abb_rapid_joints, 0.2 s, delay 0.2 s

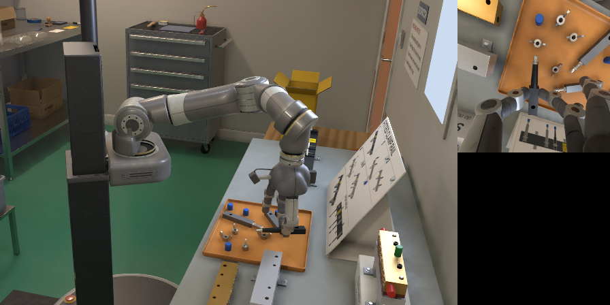R joints 16 74 -94 85 35 117 139, 362 -533 77, 0 0 -100, 19 98 0, 13, tips 0 -19 175, 30 96 176, 0 17 178, -30 95 176. Torso joints 673. Base. Camera -149 -1534 730, 30 87 -38, 95 -31 5
MoveAbsJ [16.3,74.2,-94.2,84.6,35.3,117.2,139.5], vmax, fine, tool0;
g_MoveTo 13.1;
Set_thumb [0.0,-19.0,175.0];
Set_index [30.3,95.9,176.2];
Set_middle [0.0,17.5,177.6];
Set_ring [-30.3,95.2,176.0];
Set_torso [672.7];
Set_base [0.0,0.0,0.0];

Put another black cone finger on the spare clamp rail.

MoveAbsJ [10.8,70.7,-93.8,88.3,32.3,115.4,132.9], vmax, fine, tool0;
g_MoveTo 0.5;
Set_thumb [0.0,4.9,164.5];
Set_index [30.3,95.4,176.4];
Set_middle [0.0,-19.2,158.0];
Set_ring [-30.3,95.4,175.9];
Set_base [0.1,0.0,0.0];
